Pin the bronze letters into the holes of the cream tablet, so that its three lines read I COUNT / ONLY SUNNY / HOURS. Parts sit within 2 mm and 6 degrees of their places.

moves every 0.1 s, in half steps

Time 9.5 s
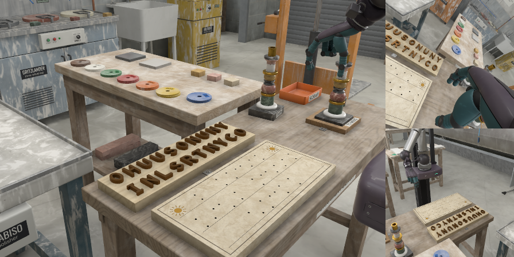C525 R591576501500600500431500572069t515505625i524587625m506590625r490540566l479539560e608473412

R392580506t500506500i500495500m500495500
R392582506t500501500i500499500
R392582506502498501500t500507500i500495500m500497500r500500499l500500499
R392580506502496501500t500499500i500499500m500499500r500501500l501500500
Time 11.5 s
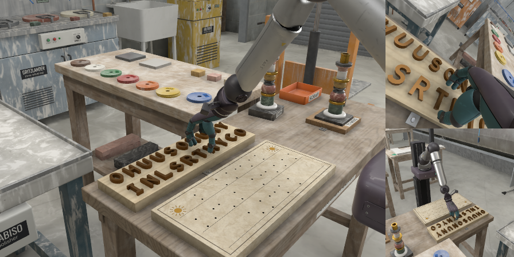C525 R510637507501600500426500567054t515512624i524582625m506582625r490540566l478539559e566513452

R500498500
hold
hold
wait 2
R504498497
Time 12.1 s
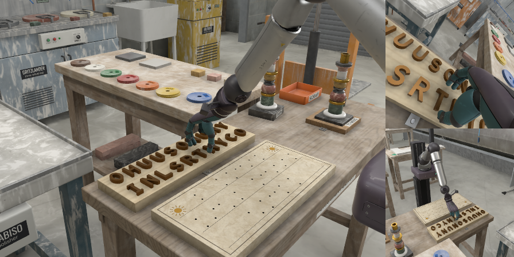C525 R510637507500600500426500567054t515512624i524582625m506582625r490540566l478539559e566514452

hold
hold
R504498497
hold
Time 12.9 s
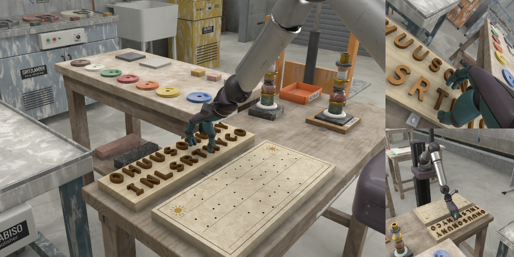C525 R510637506500600500426500567054t515512624i524582625m506582625r490540566l478539559e565513451

R499514488
R499516488
R501516494
R502516496
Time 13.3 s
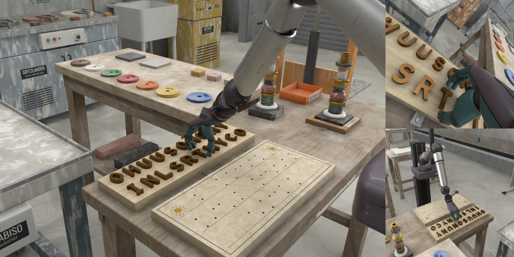C525 R510640505500600500426500567054t515512624i524582625m506582625r490540566l478539559e561515448

R503516499t500505500i500495500m500495500
R503512499
Ri500495500m500495500
Rt500504500i500495500m500495500
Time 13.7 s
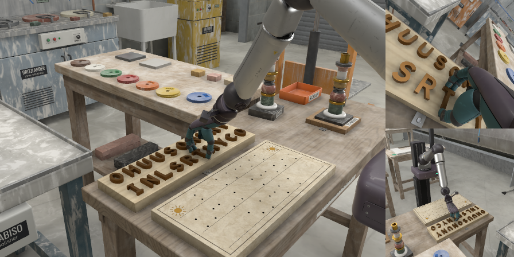C525 R510642505500600500426500567045t515516625i524576625m506576625r490540566l478539559e559517448

Ri500495500m500495500
Rt500504500i500495500m500495500
Rt500503500i500499500m500499500
Rt501508499i499498499m500498499r500500499l501500499
R503500499t501512498i499496499m500496498r500500497l501500497
R503486499t501513498i499495499m500495498
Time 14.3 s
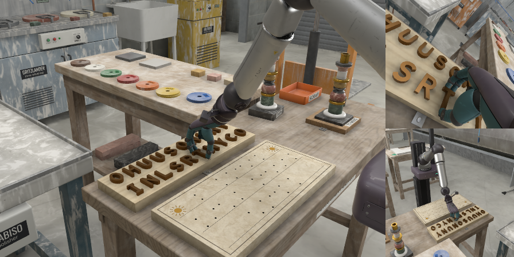C525 R510642505500600500426500567042t515518625i523574625m506574625r490540565l479539558e559517448

R503470499i500493499m500494499r500500497l501500497e533478515
R505460498r500500497e542472515
R512462499r500500497l500501498e539472512
R532474499t501512498m500494498r500500497l500500498e524476501
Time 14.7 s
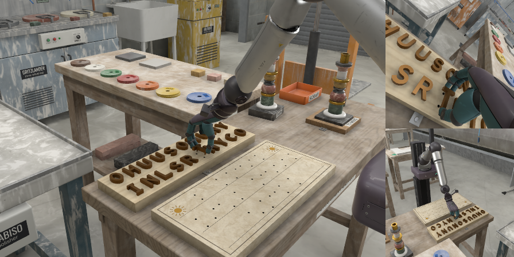C525 R510637505500600500426500567041t515518624i524573625m506574625r491540561l479539555e564512449

R554484497e513476493
R582492496r500501497l500501498e507478488
R600496494e508478489
R611498496e514480494
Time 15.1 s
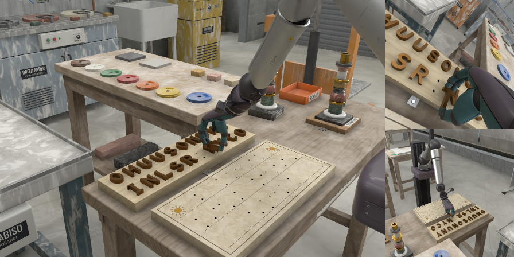C525 R522635504500600500426500567041t515518624i524573625m506574625r491540558l479540552e566508447

R614498495r499501499l500501499
R616500496
R612500494
R604500496r500502499
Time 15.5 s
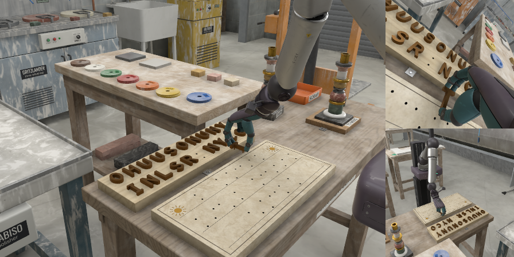C525 R541635504500600500426500567041t515518624i524573625m506573625r490541557l478541552e569505447

R589502495
R565508496
R542510497
R522510498
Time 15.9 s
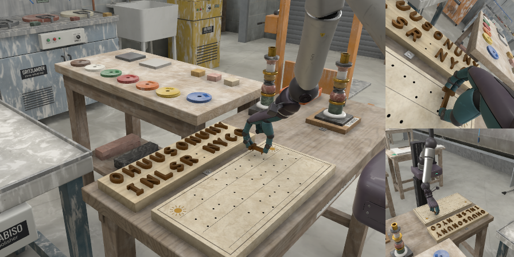C525 R553636503500600500426500567041t515518624i524573625m506573625r490543556l478541551e572505450

hold
hold
R503498499
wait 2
R501500498
R501504498
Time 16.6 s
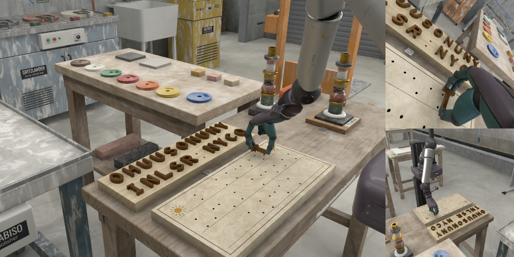C525 R555637503500600500426500567041t515518624i524573625m506573625r490543556l478541551e573506450

R501508498
R502510501
R502512501
R503514499
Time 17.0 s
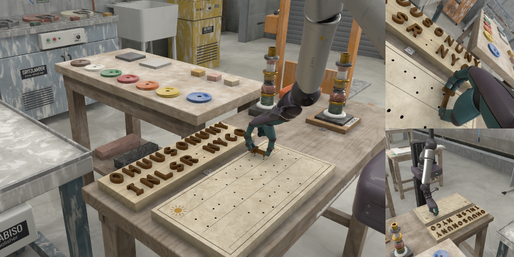C525 R555638504500600500426500567041t515518624i524573625m506573625r490543556l478541551e572507451

R501514498
R501514498
R501512498
R503512499e503510511
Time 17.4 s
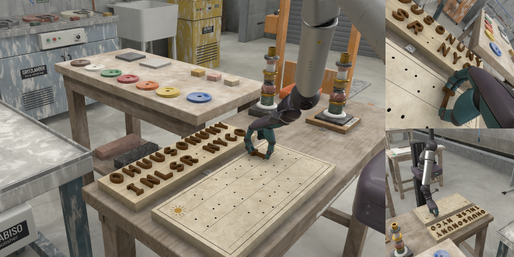C525 R555641503500600500426500567041t515518624i524573625m506573625r490543556l478541551e570509452

Re505506507
hold
R501498498
hold
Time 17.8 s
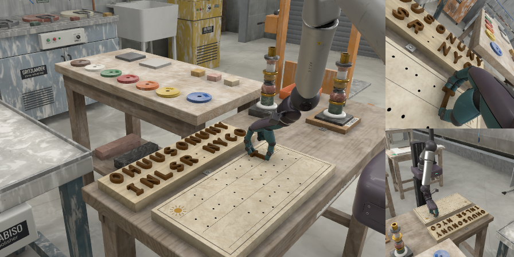C525 R555642503500600500426500567041t515518624i524573625m506573625r490543556l478541551e571510453

hold
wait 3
Rt500508499i499496499m500497499
Rt500501500i500499500m500499500
R503496499t500498500i500502500m500502500
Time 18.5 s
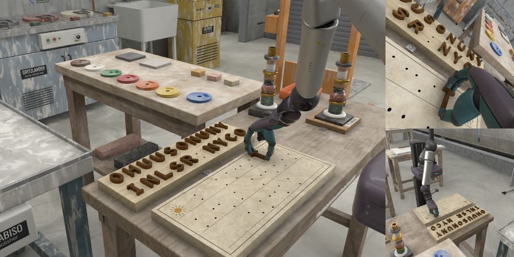C525 R555642503500600500426500567043t515517625i524574625m506574625r490543556l478541551e571510453

R503494499t500496500i500504500m500504500
R503482499t500494500i500508500m500507500r500499501l500499501
R501470498t500496500i500506500r500499502l500499504
R498468499r500498506l500499503
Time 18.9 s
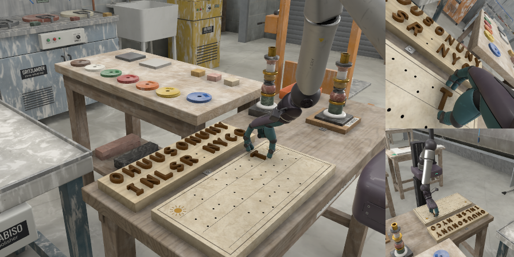C525 R555639503500600500426500567055t515512625i524581625m506581625r490542558l478540554e572508452

R493476501499498502500r500499504l501498504
R473484508499494502500l501498503
R450490517500490500500r500500502l501499503
R425494526500486500500t500501500
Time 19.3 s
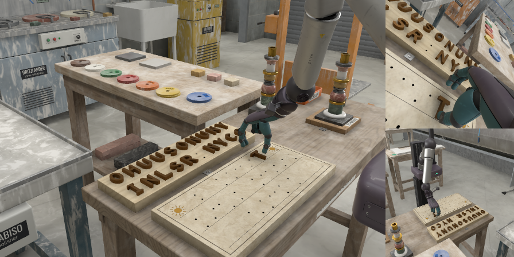C525 R549636505500600500423500564055t515511624i524581625m506581625r490541562l479539557e573506451

R404496531500482500500r500500502l500500502
R393498536500478500500r500500502
R390498537500478500500r500500502
R399500532502480501500r500500502
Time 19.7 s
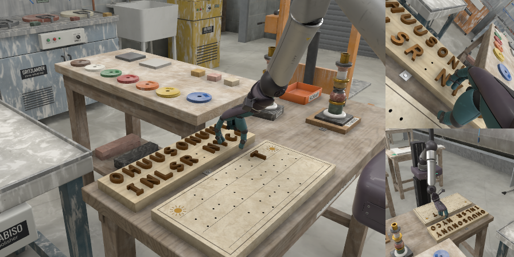C525 R531636511500600499416501554054t515512624i524581625m506581625r490541565l479538559e571510453

R413500528502484501500
R437504521502488501500
R459508514500492500500
R478508507
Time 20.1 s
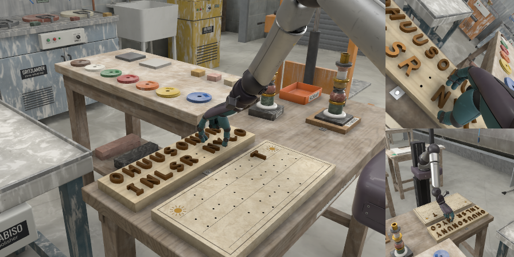C525 R520637515501600500412501548054t515512624i524581625m506581625r490541566l479538559e566516453

hold
hold
hold
R502510501
R502520501
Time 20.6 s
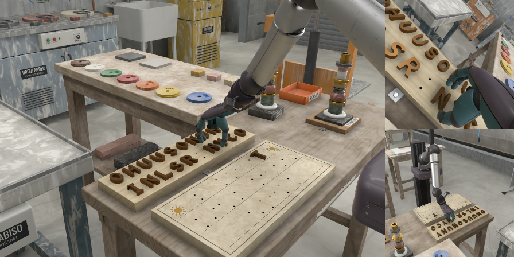C525 R519638515500600500412500548054t515512624i524581625m506581625r490541566l479538559e565517453

R502524501
R500520500t500505500i500495500m500495500
R502514501
Rt500505500i500495500m500495500
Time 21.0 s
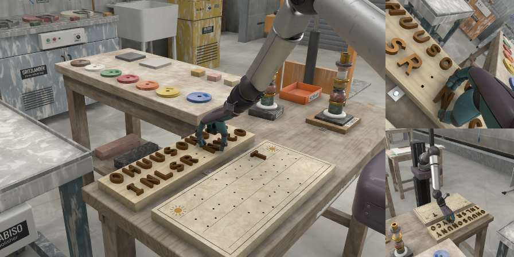C525 R519642515500600500412500548048t515515625i524578625m506577625r490541566l479538559e565520455

R503502499t500504500i500495500m500495500
Rt500499500i499500500m500495500
Rm500495500
Rm500498500
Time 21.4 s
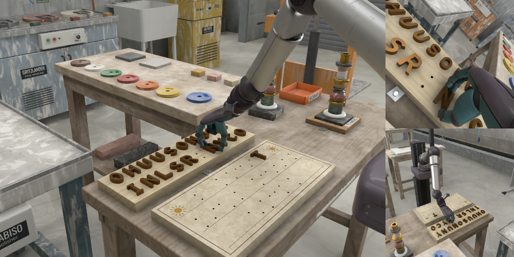C525 R519642516500600500412500548045t515514625i523577625m506572625r490541566l479538559e565520455

Rt500506500i500497500l500501500
R504500497t500511498i500495499m500498499r500500498l500501498
R504486497t501514498i500494499m500496499r500500497l501501497
R504472497m500495498
R504462497i500493499m500493498r500500497l501501498e498476483
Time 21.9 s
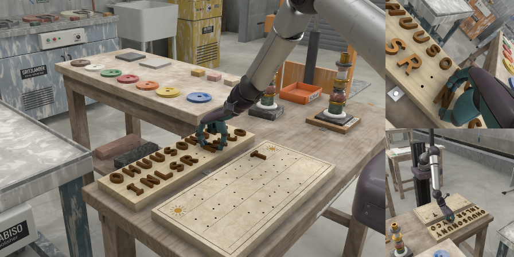C525 R519640516500600500412500548042t515518624i524576625m507573625r490541563l479540557e565519455

R510462494r500500497l500500498e499474484
R523472483l500500498e510472490
R541482470m499494499r500500497l500500498e523466494
R564490457e535462498
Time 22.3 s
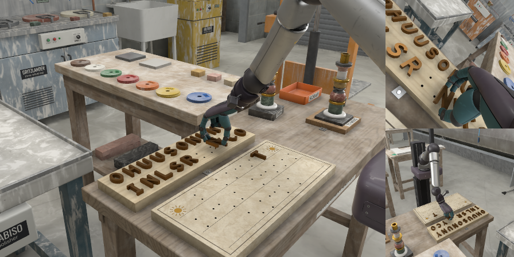C525 R522635513500600500412500548042t515517624i524575625m507572625r490541560l479540554e567514453

R581494446r500501497l500501498e538458497
R590498437e537460495
R589498434e532464492
R582500439r499501499l500501499
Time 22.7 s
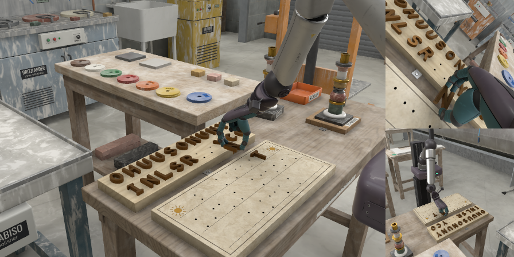C525 R536635503500600500412500548042t515517624i524576625m506572625r490542557l478541552e573506452

R573502448
R555508461500500500500
R539512473
R521510486
